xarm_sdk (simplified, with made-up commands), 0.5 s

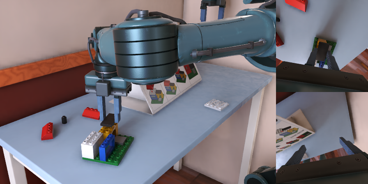R 538 -237 246, -1 1 -100, 0 -100 -1, 110. L 365 422 76, 0 -1 -100, -82 -57 0, 31. Base. Camera -191 785 414, 71 -59 -37, -64 -77 0
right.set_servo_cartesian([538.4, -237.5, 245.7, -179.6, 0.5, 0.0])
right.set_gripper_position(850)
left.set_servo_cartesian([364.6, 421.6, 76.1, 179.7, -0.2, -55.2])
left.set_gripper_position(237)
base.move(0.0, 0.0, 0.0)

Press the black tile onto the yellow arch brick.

right.set_servo_cartesian([538.6, -237.6, 245.5, -179.6, 0.5, 0.0])
left.set_servo_cartesian([366.8, 428.5, 68.7, 179.9, 0.1, -56.8])
left.set_gripper_position(1)
base.move(-0.1, 0.2, 0.0)
